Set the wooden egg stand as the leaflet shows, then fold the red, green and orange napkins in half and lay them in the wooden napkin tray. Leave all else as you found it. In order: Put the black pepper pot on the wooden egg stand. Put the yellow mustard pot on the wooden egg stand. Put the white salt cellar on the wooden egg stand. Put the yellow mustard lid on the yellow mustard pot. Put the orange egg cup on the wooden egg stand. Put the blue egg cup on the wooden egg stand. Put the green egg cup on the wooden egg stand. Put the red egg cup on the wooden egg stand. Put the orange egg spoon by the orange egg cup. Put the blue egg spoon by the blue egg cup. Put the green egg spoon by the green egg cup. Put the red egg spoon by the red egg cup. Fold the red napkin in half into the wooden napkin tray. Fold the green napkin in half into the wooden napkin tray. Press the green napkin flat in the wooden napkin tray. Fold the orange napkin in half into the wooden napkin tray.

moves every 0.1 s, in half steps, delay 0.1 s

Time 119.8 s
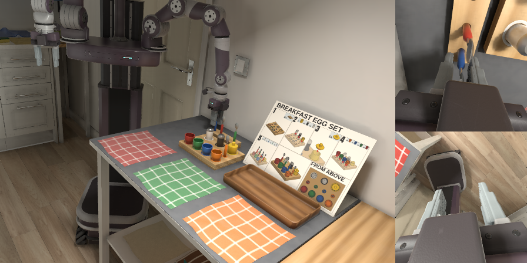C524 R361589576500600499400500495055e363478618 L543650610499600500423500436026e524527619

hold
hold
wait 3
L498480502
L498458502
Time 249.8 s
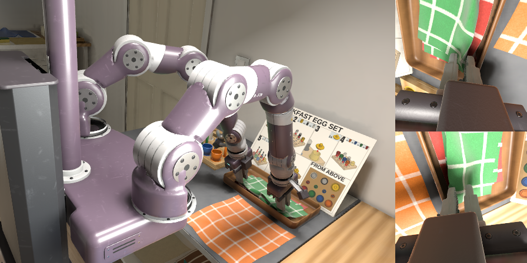C524 R591654467531592525571460559015e545544427 L562655501531592525429540442014e501549474

R485482491 L485482489e494482495
R483484489 L485484489e492484495
R480476482498500504500 L480476480496500504500
R471464466491500511500 L473464466491500511500
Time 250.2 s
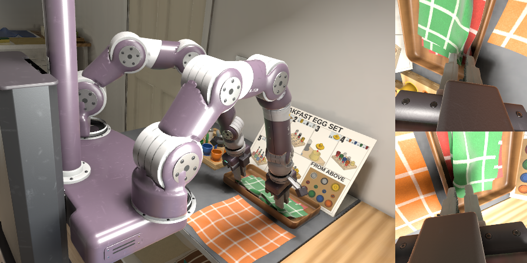C524 R588651464531592525571460558015e542541424 L559651499531592525429540442014e499545473

R469458461487500515500 L471458460489500515500
R471464464489500515500 L471464462489500513500
R478476476493500511500 L480476472491500509500
R489488491 L489490487
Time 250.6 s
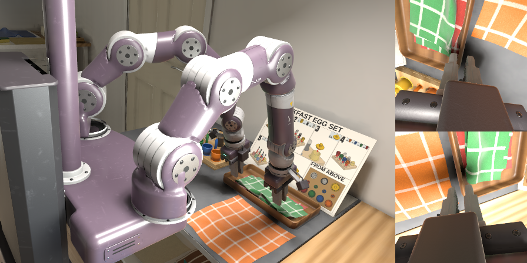C524 R582643457523596519574470561015e542530422 L553644491523595519426530440014e498535470

R496496498
hold
hold
R506500505500500500497 L507498507500500500497
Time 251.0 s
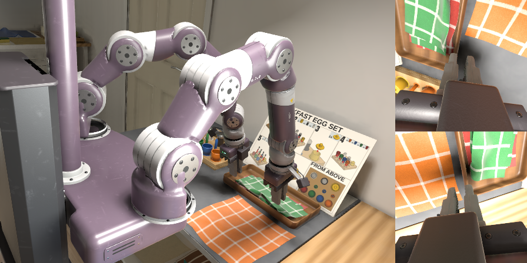C524 R581642456521596518574473561015e541529421 L552643490521596517426527439014e498533470

R515502515500500498495 L515500517502500500495
R528504524 L530504528
R539504533502500498500 L539508535502500498500
R543506534504500496500 L544506540504500496500
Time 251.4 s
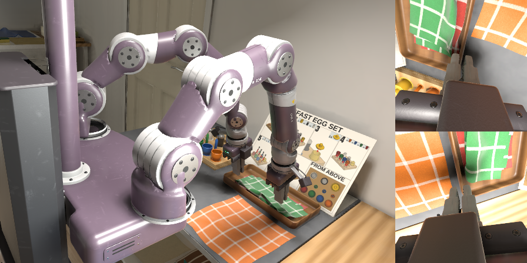C524 R585643459521596517574473561009e543531423 L556643493521596518426527439009e500536472

R541506535504500496491 L544506540504500496492
R541506535504500496500 L543506538504500496500
R541508537504500496500 L543508538
R539512535 L541512539502500496500
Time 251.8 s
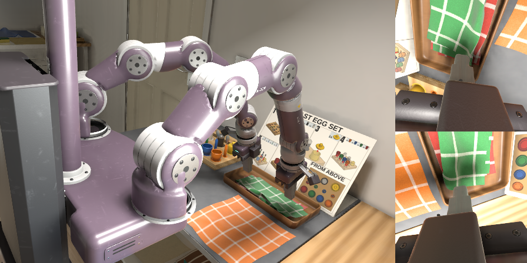C524 R594644466523595519573470561000e547538426 L566645502523595519426530440000e504544476

R539514535 L541516539502500496500
R539518533502500498500 L541518539504500496500
R539522531504500496500 L539522537
R535524529 L537526535
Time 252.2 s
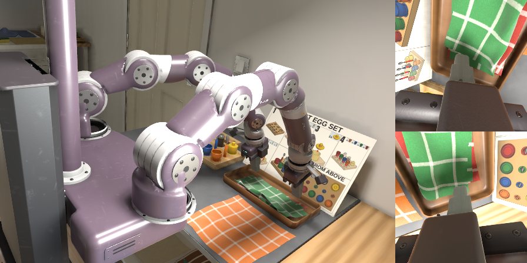C524 R603648474524595520573469561000e551547429 L575649510524595520427531440000e507555480

R530528528 L535528531502500496500
R522532520 L524534524
R513532511 L511536513
R504526506 L504528506
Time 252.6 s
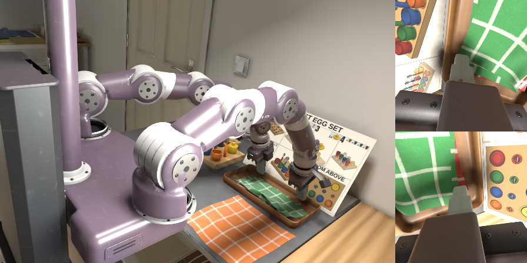C524 R611654480525595521573467560000e554558432 L583655516525595521427533440000e509571483

R500516502 L502518502
R498506500 L498508500
hold
hold
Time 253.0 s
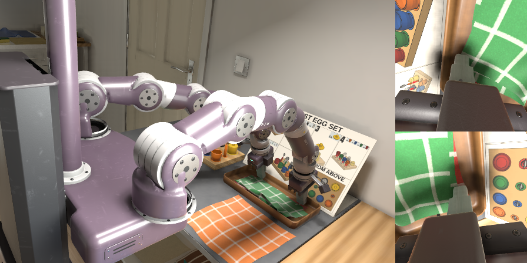C524 R612659481525594521573467560000e555563432 L584660517526594521427533440000e509579483

R498500500 L498498500
R498506500 L502506502
R498510500 L504512504
R498506500 L502510504
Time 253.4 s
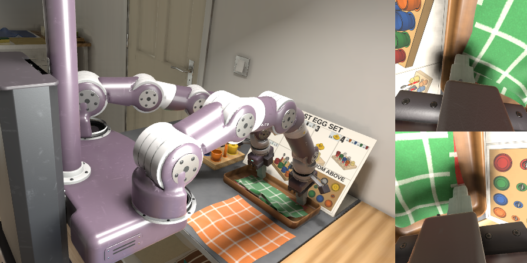C524 R612660481526594521573467560000e555564432 L584661518526594521427533440000e509581483

R498502498 L500504500
R498500498 L498500498
L496500498
R498500500
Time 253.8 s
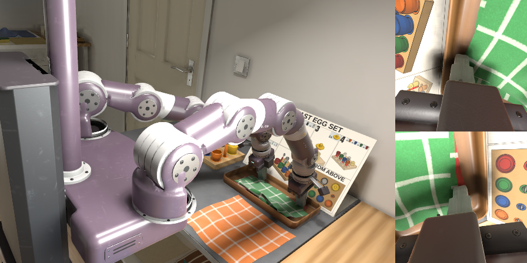C524 R612661481526594521573467560000e555565432 L586663518526594521427533440000e508589483

hold
L492500501
R500498500 L486500503
R500500500 L484500503
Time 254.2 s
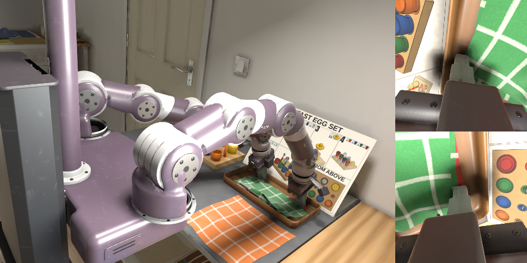C524 R612661481526594521573467560000e555566432 L586663518526594521427533440000e508590483

R498500500 L482500504
R498500500 L484500503
L484500503
R498500500 L484500503
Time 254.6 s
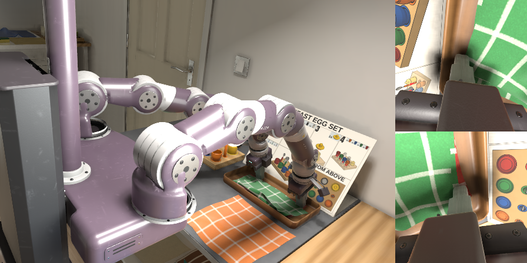C524 R612662481526594521573467560000e555566432 L584663519526594521427534440000e509582484

L484500505
L484502505
L484502505
L484500503
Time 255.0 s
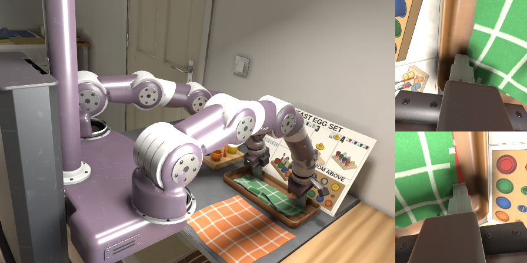C524 R612662481526594521573467560000e555567432 L581663520526594521427534440000e508578485

L486502503
L490502503
hold
hold
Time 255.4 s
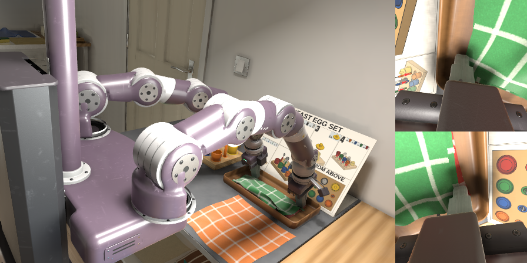C524 R612662481526594521573467560000e555567432 L580663521526594521427534440000e508576486

hold
hold
R498496500500500498500 L494498499500498500500
R498492500 L496492500
R500486500502500498500 L498486500
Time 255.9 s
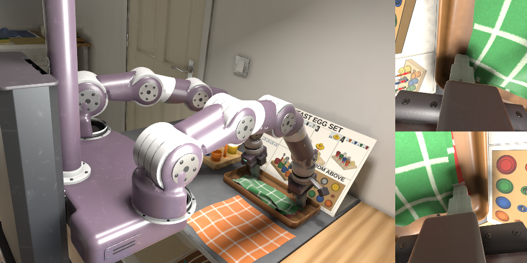C524 R612662481526594521572466560000e555566433 L579663521526594521428534440000e508575486

R498478498 L498478500502500500500
R496472496 L496472496
R494470497 L494468495
R492466495 L489466493
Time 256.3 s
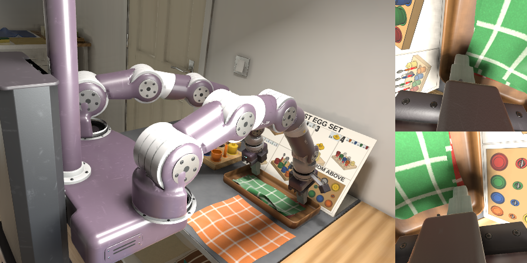C524 R612657481527594522572465560000e554562432 L579658521526594522428534440000e508571485

R487464491 L487466491
R483468487 L485468487
R483474487 L483472487
R489484493 L487482491
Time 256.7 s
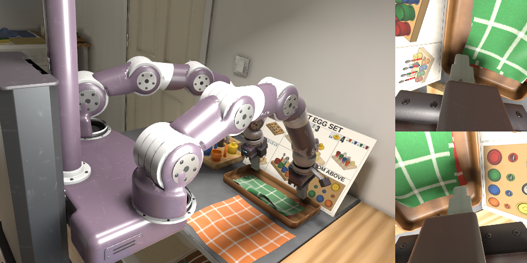C524 R609651479527594522572465560000e553555431 L577652519526594522428534440000e507562484

hold
R498498500
hold
R496496496500500500510 L496498498500500500510
